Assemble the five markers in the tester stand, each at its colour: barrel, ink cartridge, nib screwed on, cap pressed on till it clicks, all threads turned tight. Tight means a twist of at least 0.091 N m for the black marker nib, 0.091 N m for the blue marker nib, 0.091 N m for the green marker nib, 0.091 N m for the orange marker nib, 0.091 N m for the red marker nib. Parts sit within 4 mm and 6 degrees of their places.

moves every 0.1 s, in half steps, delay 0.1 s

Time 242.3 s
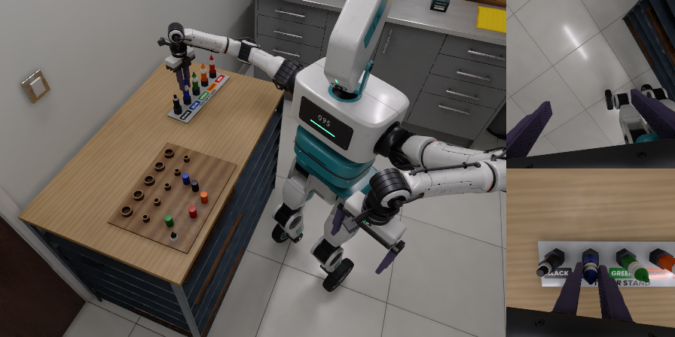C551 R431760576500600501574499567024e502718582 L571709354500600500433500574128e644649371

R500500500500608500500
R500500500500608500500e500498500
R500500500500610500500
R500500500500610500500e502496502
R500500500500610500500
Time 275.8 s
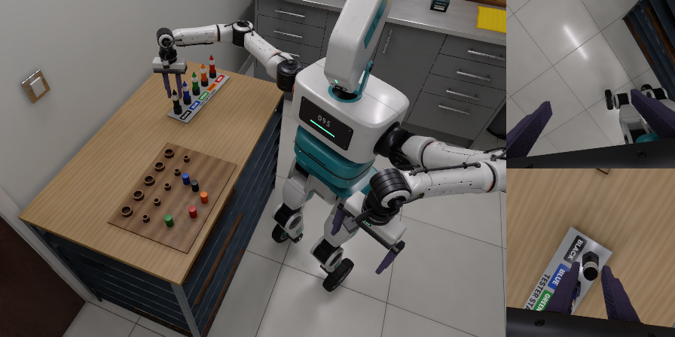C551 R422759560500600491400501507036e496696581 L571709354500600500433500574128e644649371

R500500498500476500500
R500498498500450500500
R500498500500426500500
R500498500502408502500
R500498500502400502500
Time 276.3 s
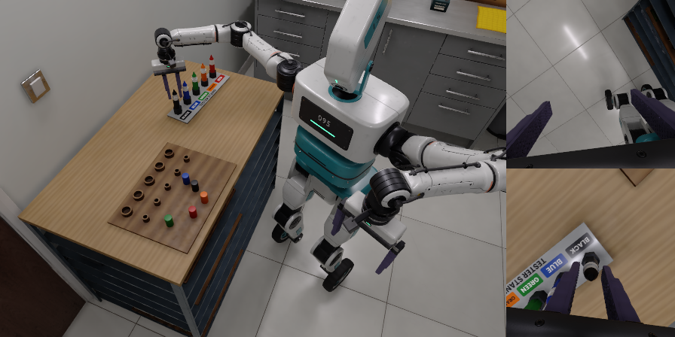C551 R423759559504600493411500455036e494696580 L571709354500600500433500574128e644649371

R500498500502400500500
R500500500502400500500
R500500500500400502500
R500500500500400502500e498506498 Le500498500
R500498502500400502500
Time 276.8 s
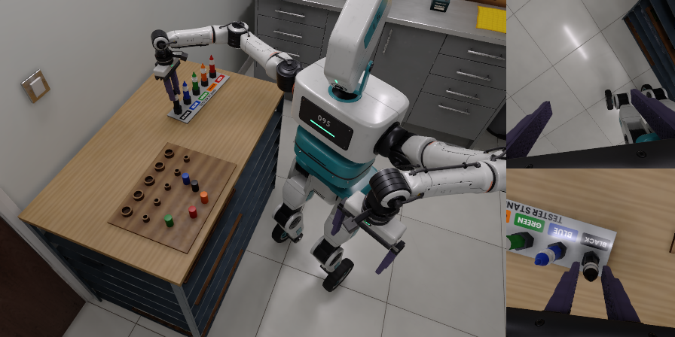C551 R423759560506600499485500401036e491696578 L571709354500600500433500574128e644649371

R498498500500398502500
R500502500500398502500
R500502500498400502500
R500500500498400502500
R500500500498400502500
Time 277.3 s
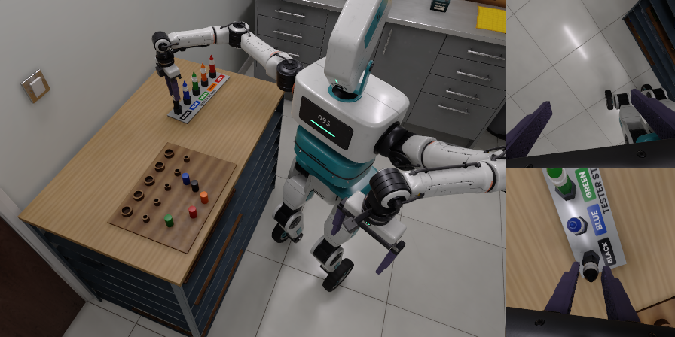C551 R422759559503600503572500431036e493695579 L571709354500600500433500574128e644649371

R500500500498400500500e505504507
R500500500498400500500
R498500500498400500500
R500500500498400500500
R500500498498398500500
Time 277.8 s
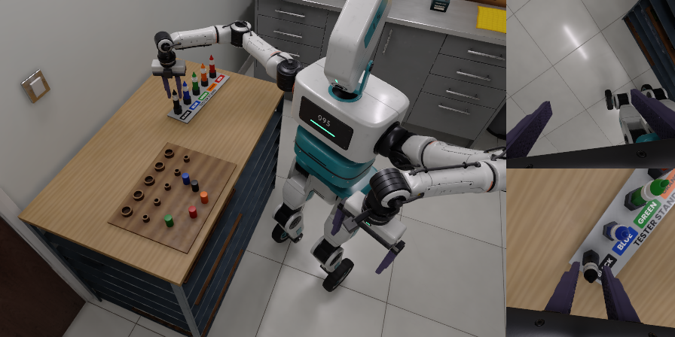C551 R422759559500600502598500519036e494695580 L571709354500600500433500574128e644649371

R500502500498398500500e503504505
R500502500498400498500
R500502500498402498500
R500502500498404498500
R500500500498422498500
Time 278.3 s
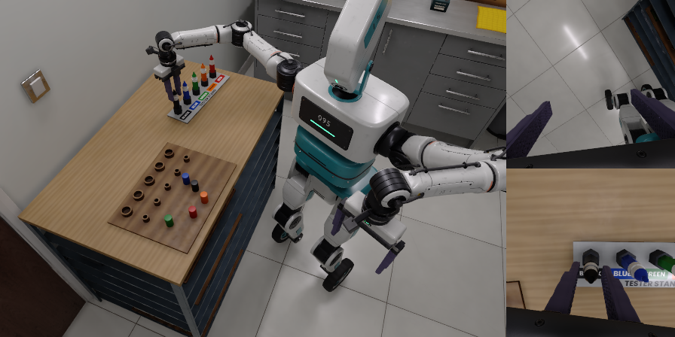C551 R422759559500600500542500591036e495695580 L571709354500600500433500574128e644649371

R500500500500446498484
R500502500500472500500
R500502500500490500500
hold
hold
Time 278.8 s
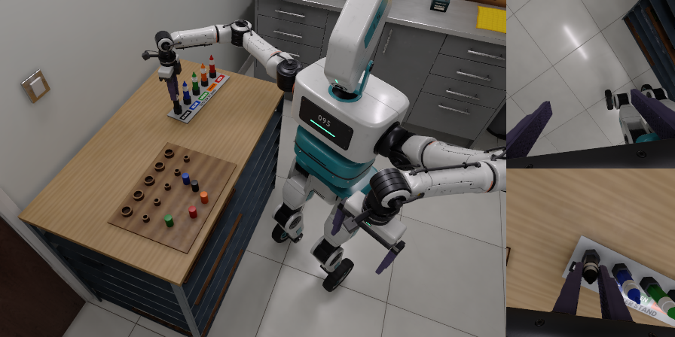C551 R422759559500600500517500599024e494695580 L571709354500600500433500574128e644649371

hold
R500500500500548500500e500506502
R500500500498596500500
R500502500498612500500
R500502500500612500500
R500500500500612500500
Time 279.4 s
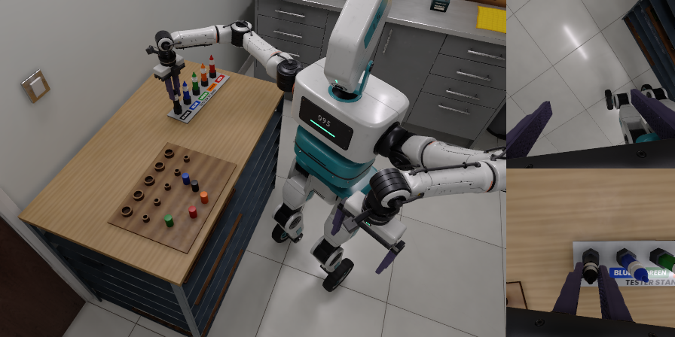C551 R422759559500600499575500566024e495695580 L571709354500600500433500574128e644649371

R500502500500612500500e500504502
R500502498500612500500
R498500498500612500500
R498502500500612502500
R498502500500612502500e502502502
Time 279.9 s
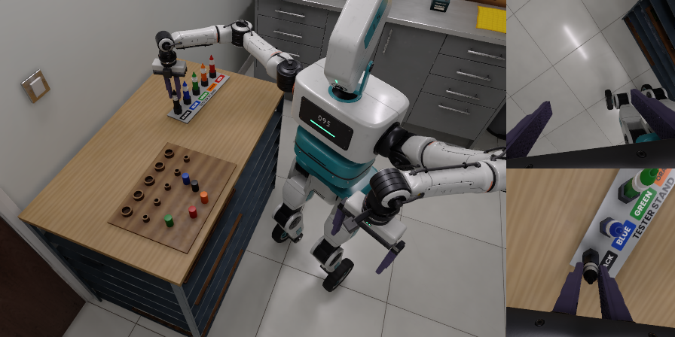C551 R422759559500600500594500467024e495695581 L571709354500600500433500574128e644649371

R498502500500612502500
R498502498500612500500
R498502500500612500500
R498502500500612502500e500504502
R498502500500614502500
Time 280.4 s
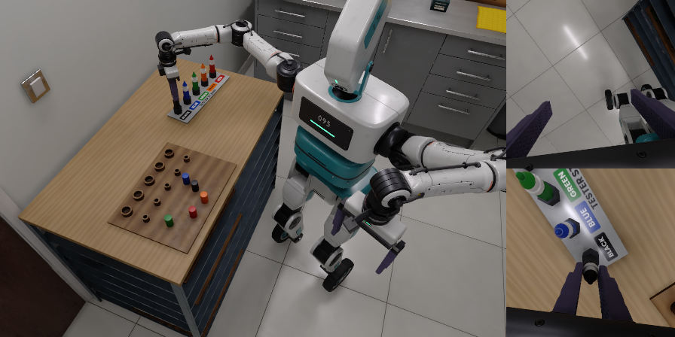C551 R422760559500600501517501401024e495696580 L571709354500600500433500574128e644649371

R500502500500614500500
R500502500500612500500
R500502498500612500500
R498502500500612500500e496504499
R498500500500612500500
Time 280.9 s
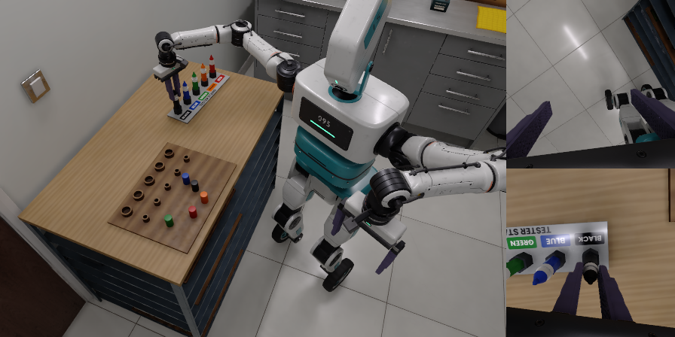C551 R423760559500600501421501438024e494696580 L571709354500600500433500574128e644649371

R498502500500612500500
R500502500502612500500
R500502500502612500500
R500502500500612500500e498504502
R500502500500614500500
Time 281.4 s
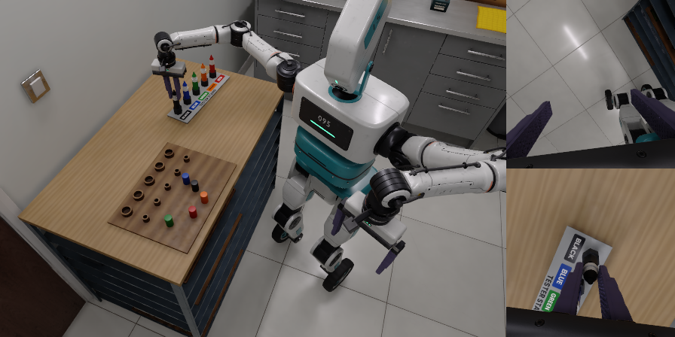C551 R422760559501600501408501539024e494696580 L571709354500600500433500574128e644649371

R500500500500606500510
R500500500500564500509
R500500500500522500500
hold
R500500500500492500500
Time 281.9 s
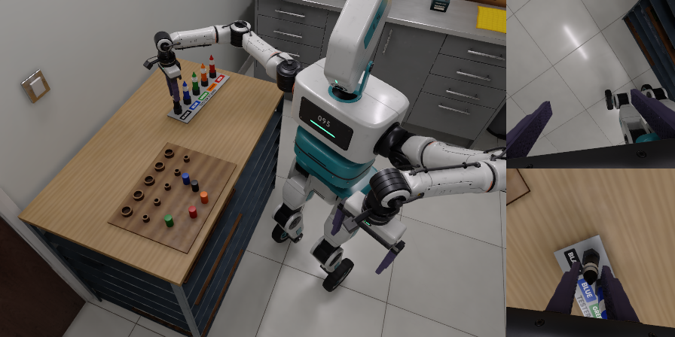C551 R422760559501600500447501585034e494696580 L571709354500600500433500574128e644649371

R500500500500454500500
R500500500500412500500
R500500500500394500500e498504502
R500500500498390500500
R500500500498390500500
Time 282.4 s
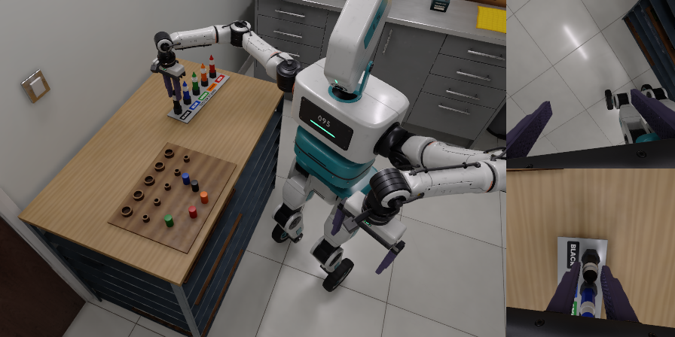C551 R422760559501600501406501535033e494696580 L571709354500600500433500574128e644649371

R500500500500390500500
R500500500500390500500
R500500500500390500500e502504502
R500500500500390500500
R500500500500390500500
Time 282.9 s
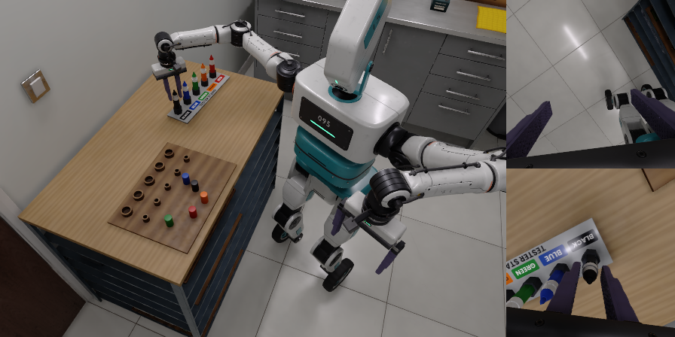C551 R422760559500600501423501436033e494696580 L571709354500600500433500574128e644649371

R500500500500390500500
R500500500498390500500
R500500500498390500500e504504503 Le500500498
R500500502500390500500
R500500500500390500500
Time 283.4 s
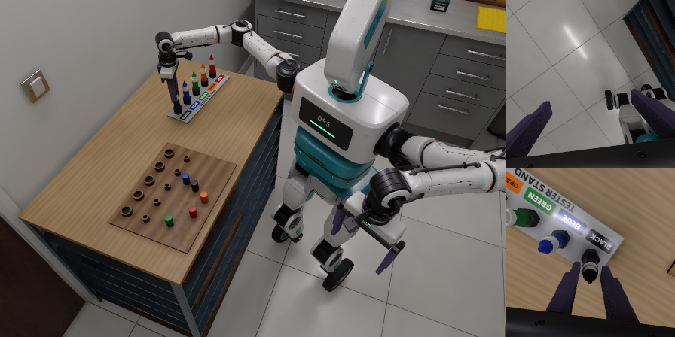C551 R422760559499600500516501401033e495696580 L571709354500600500433500574128e644649371

R500500500500390500500
R500500500498390500500
R500500500500392500500e500504502
R500500500500392500500
R500500500500390500500
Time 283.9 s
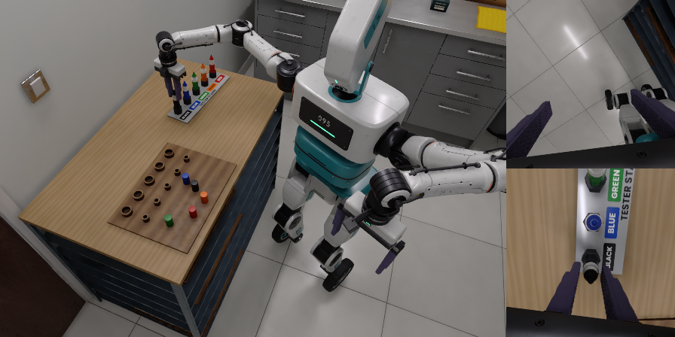C551 R422760559499600500593501464033e495696581 L571709354500600500433500574128e644649371

R500500500500390500500
R500500500500390500500
R500500500500390498500e494504499
R500500500500390498500
R498500500500390500500
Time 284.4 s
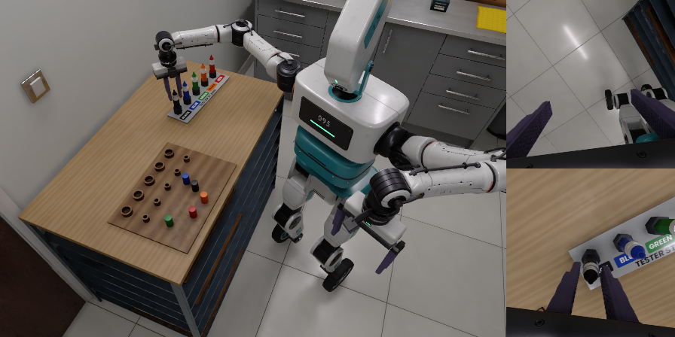C551 R422760559500600499578500563033e494696580 L571709354500600500433500574128e644649371

R500500500500390500500
R500500500500390500500
R500500500500398500486e496504499
R500500500500436500500
hold
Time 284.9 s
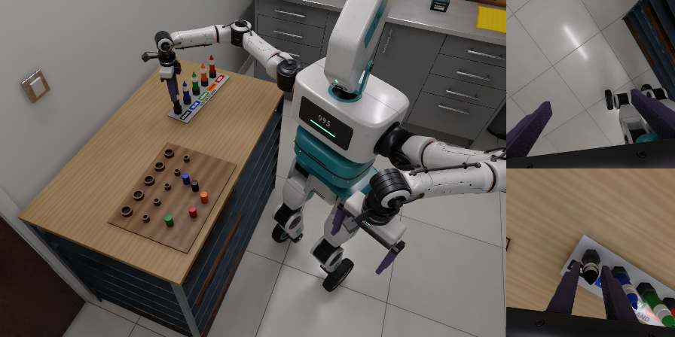C551 R422760559501600500492501600033e494696580 L571709354500600500433500574128e644649371

hold
R500500500500500500500
hold
hold
hold
R500500500500546500500
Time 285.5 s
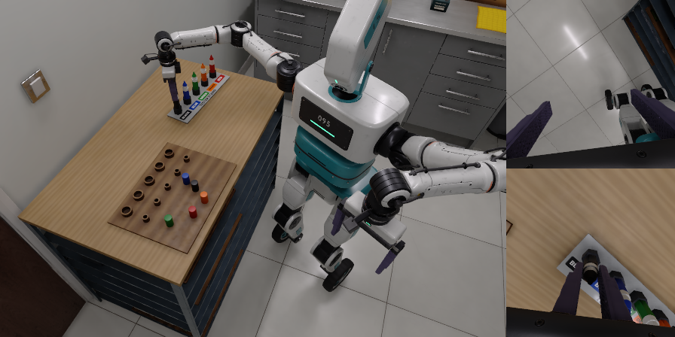C551 R422760559501600500488501599024e494696580 L571709354500600500433500574128e644649371

R500502500500592500500
R500502500500608500500
R500502500500610500500e500504502
R500502500500610500500
R500502500500610500500
